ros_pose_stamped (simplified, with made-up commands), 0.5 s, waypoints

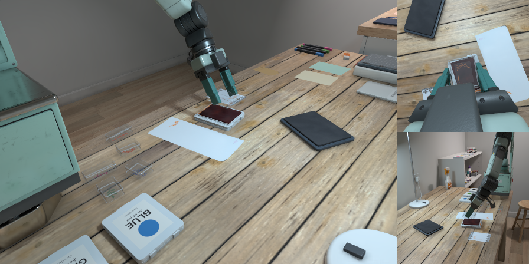R 86 556 837, 53 0 -85, 1 -100 0, 61. Camera 558 -1 1186, -61 58 -54, 71 71 -4
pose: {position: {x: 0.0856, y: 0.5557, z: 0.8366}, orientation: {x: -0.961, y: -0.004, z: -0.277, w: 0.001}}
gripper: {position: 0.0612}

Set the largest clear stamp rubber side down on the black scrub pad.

pose: {position: {x: 0.2533, y: 0.6343, z: 0.8516}, orientation: {x: -0.920, y: -0.277, z: -0.265, w: 0.079}}
gripper: {position: 0.0502}
